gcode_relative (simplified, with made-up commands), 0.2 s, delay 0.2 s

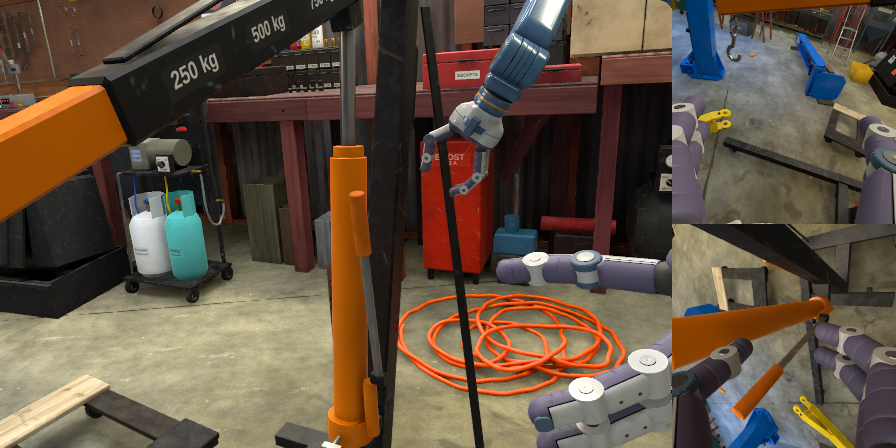R 497 -425 1021, 45 -34 -83, -67 48 -56, 53, tips 0 -36 145, 12 34 146, -12 34 146. L 627 231 1067, 93 -28 -24, -24 -96 17, 126, tips 0 75 145, 12 -74 147, -12 -74 147. Camera 769 520 1241, -7 -95 -29, -99 9 -7

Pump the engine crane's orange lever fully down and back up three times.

T1 G91 G1 X8.7 Y3.8 Z-3.6 A-4.7 B-0.2 C6.8 S55.3
